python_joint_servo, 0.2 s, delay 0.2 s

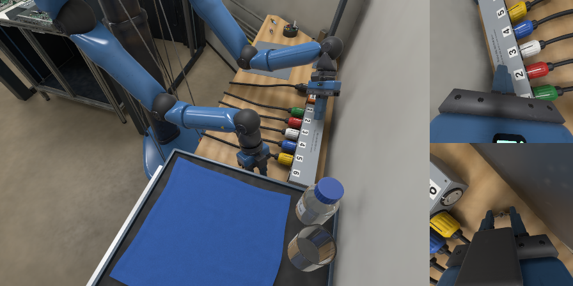R joints -19 39 72 -9 -93 26, 690 -38 23, 34 -5 -94, -14 -99 0, 37. L joints 17 38 81 36 -99 80, 695 263 98, 40 -49 -77, -89 -2 -45, 0. Torso joints 550. Base. Camera 887 -351 716, -47 35 -81, 66 75 -6
right.servo_j([-0.340, 0.678, 1.258, -0.157, -1.622, 0.451])
right.gripper.move(0.037)
left.servo_j([0.289, 0.659, 1.418, 0.629, -1.729, 1.397])
left.gripper.move(0.000)
torso.move(0.550)
base.move(0.000, 0.000, 0.000)

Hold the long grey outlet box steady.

right.servo_j([-0.340, 0.676, 1.247, -0.158, -1.611, 0.453])
right.gripper.move(0.052)
left.gripper.move(0.001)
